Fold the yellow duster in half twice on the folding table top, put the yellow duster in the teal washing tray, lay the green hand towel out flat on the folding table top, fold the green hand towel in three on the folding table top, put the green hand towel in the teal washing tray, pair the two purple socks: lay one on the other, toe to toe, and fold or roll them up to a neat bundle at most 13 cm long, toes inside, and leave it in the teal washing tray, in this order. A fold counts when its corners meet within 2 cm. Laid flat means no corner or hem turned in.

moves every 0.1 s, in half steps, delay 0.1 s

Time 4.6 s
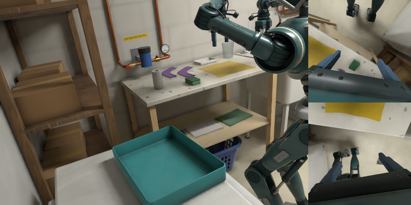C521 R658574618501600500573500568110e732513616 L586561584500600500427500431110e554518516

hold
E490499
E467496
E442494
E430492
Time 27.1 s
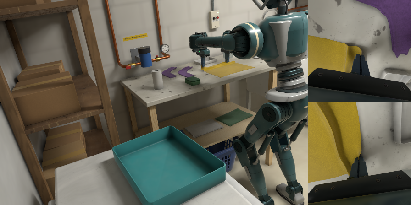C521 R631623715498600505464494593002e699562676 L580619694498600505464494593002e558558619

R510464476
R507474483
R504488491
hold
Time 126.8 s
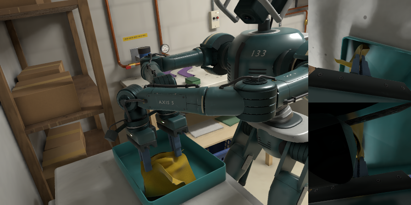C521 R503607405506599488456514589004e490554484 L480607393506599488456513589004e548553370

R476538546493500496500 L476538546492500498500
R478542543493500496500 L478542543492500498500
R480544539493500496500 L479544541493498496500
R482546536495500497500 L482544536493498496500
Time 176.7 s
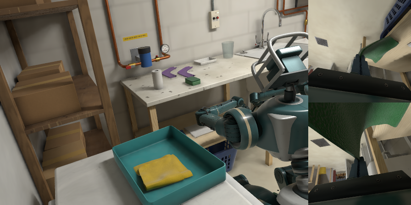C521 R678699632561571535450500587004e701633571 L634699606544586526450500586003e549648548

R500456500e500456500 L500456500e500456500
R500456500e500456500 L500458500e500456500
R500458500e500458500 L500458500e500456500
R500458500e500458500 L500458500e500458500
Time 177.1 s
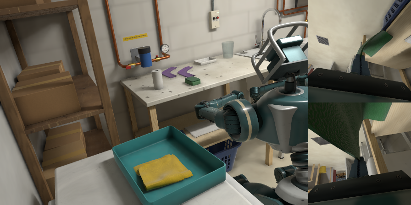C521 R678690632561571535450500587004e701626571 L634690606544586526450500586003e549641548

R500456500e500458500 L500458500e500458500
R500454500e500456500 L500456500e500456500
R500456500e500456500 L500454500e500456500
R500460500e500458500 L500458500e500458500
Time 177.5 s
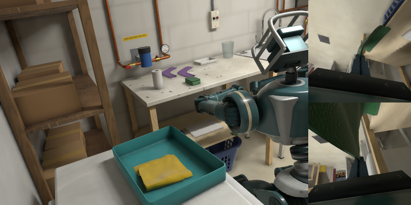C521 R678679632561571535450500587004e701613571 L634679606544586526450500586003e549629548

R500458500e500458500 L500458500e500458500
R500458500e500458500 L500460500e500458500
R500458500e500458500 L498458500e500458500
R500456500e500456500 L500456500e500456500
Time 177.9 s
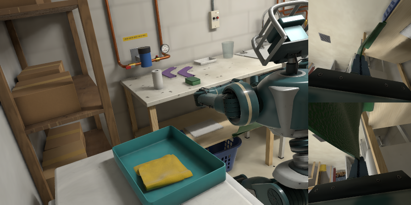C521 R678670632561571535450500587004e701604571 L634670606544586526450500586003e549620548

R500456500e500456500 L500456500e500456500
R500458500e500458500 L500458500e500458500
R500460500e500458500 L500458500e500458500
R500458500e500458500 L500458500e500456500
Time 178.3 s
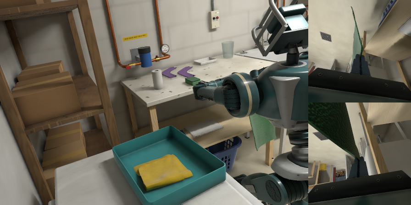C521 R678662632561571535450500587004e701597571 L634662606544586526450500586003e549612548

R500456500e500456500 L500458500e500456500
R502456500e500456500 L500456502e500456500
R500456500e500458500 L500458500e500458500
R500458500e500458500 L500456500e500458500
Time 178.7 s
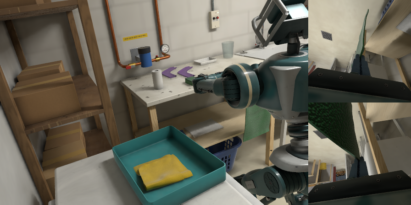C521 R678651632561571535450500587004e701585571 L634651606544586526450500586003e549600548

R500458500e500458500 L500458500e500458500
R500458500e500458500 L500458500e500458500
R500458500e500458500 L500460500e500458500
R500458500e500458500 L500458500e500456500
